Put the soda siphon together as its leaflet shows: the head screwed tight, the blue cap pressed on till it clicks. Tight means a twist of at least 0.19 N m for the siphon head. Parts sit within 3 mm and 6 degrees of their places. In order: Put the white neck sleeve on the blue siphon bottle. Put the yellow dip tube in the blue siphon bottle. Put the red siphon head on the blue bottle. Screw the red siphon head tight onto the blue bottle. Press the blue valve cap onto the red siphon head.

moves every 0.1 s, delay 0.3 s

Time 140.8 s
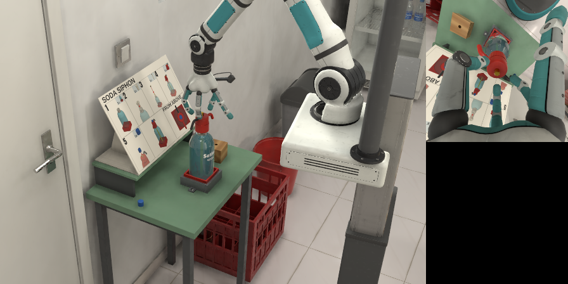C532 R492749701501600500441500419055t500464646i606465635m521529647r479529646l388464630e548611660

R501500500500447500500
R501501500500447500500
R501504500500448500500i507498494m499500500
R501511500500463500500t500503500m497497500r502497500
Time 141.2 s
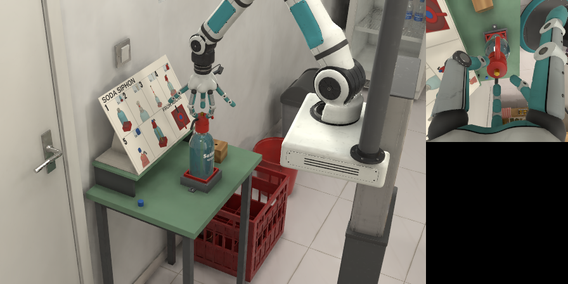C532 R492749701500600500517500401055t500464646i606465635m521529647r479529646l388464629e548611660

R501518500500483500500t500506500m495494500r504495500
R501516499t500509500m497496500r506492500
Rt500504500m497496500r503497500
Rt500504500m500499500r501499500
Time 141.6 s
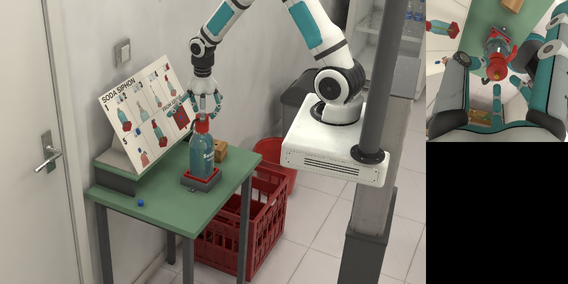C532 R492752701500600500564500424052t500466646i611464631m520528647r480528646l388464629e547612661

Rt500505498i499500501m496494498r503496498l501500501
R502500500t500515493i497501503m491488494r508489494l505502505
R502500500500511500500t500523487i494502506m487482489r513483489l506502505
R501499500500527500500i492502507r512483490l506502505
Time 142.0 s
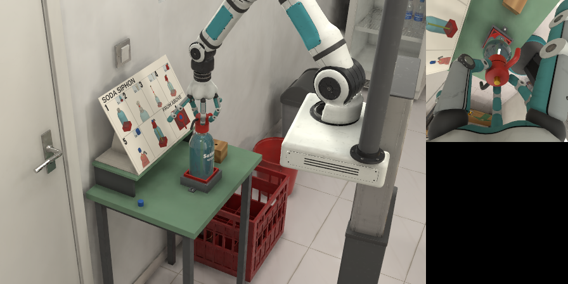C532 R492755700500600500565500424043t500471647i613463629m518525647r483524647l388464629e545614662

R501499500500540500500t500523487i493502506m487482489r512482490l506502505
R501499500500548501500i494502505l506502505
R501499500500551501500i495502504l506502505
R501499500500552500500
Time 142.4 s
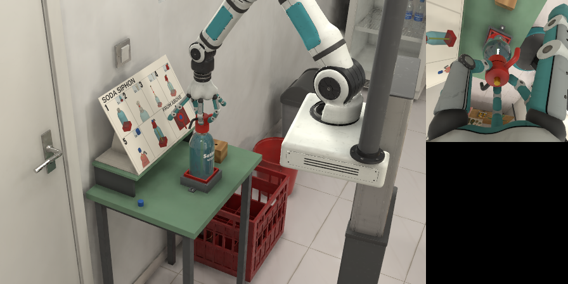C532 R492755701500600500536500407040t500472646i605466636m517523646r484523646l394466635e545614662

R501499500500552500500
R501499500500552500500
R501499500500553500500
R501499500500553500500
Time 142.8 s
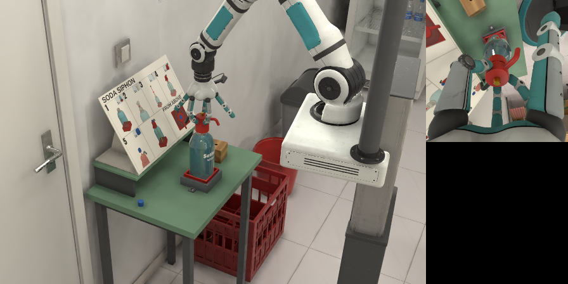C532 R492756701500600500461500408040t500472646i601467639m517523646r484523646l400468640e545614662

R501499500500552500500
R501499500500552500500
R501499500500552500500
R501499499500552500500
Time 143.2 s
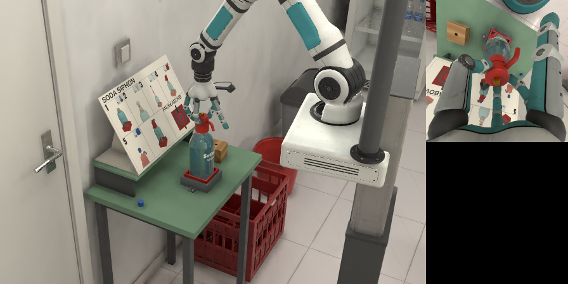C532 R492756701500600500411500454040t500472646i601467640m517523646r484523646l400468640e545614662

R501499500500552500500
R501499500500552500500
R501499500500553500500
R501499500500553500500
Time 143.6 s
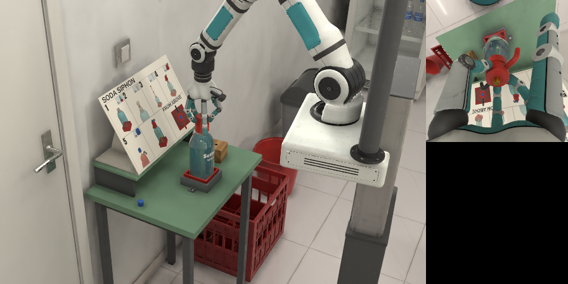C532 R492756701500600500404500529040t500472646i601467640m517523646r484523646l400468640e545614662

R501499500500552500500
R501499500500552500500
R501499500500552500500
R501499500500552500500
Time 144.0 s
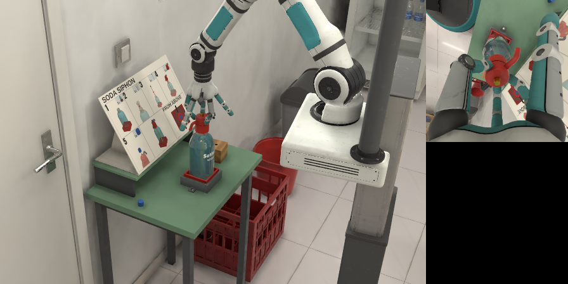C532 R492756701500600500461500592039t500472646i601467640m517523646r484523646l400468640e544614662

R501499500500553500500
R501499500500553500500i499500501r510482490
R501499500500552500500
R501499500500552500500
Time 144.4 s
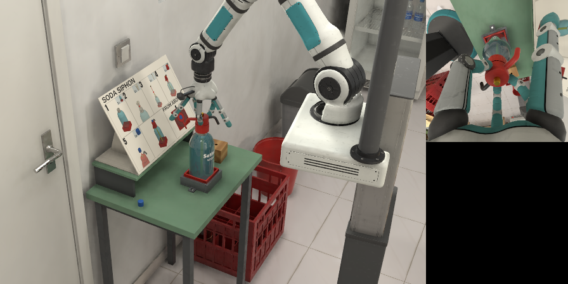C532 R492756701500600500537500593040t500472646i601467640m517523646r484523646l400468640e544614662

R501499500500552500500
R501499500500552500500
R501499500500552500500
R501499500500549500500t500513494m492490495r506490495
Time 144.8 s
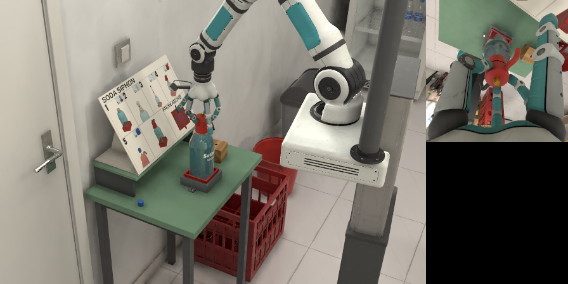C532 R492756701500600500592500540040t500472646i599468640m516523646r484522646l400468640e544614662

R501499500501543500500t500501500m499499500r501499500
R501499500501532500500t500499500m501500500r500501500
R501499500500516500500m501500500
Rt500500499m500500499r499500499
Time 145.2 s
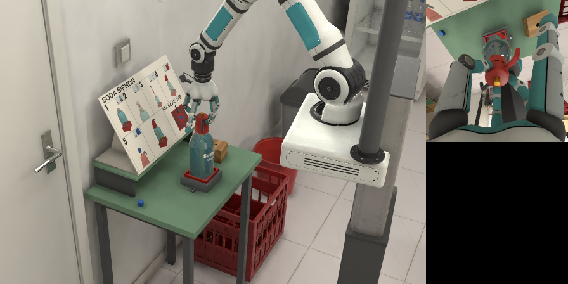C532 R492756701500600500595500470041t500472646i599468640m516524646r483523646l400468640e544614662

Rt500499499m500501499
Rt500496500m502504500r497502500
Rt500494500i506498495m503505500r496504500l494498495
Rt500496501i507498495r496505501l491497493
R501494499500499501500i508498494r498503500l493498495
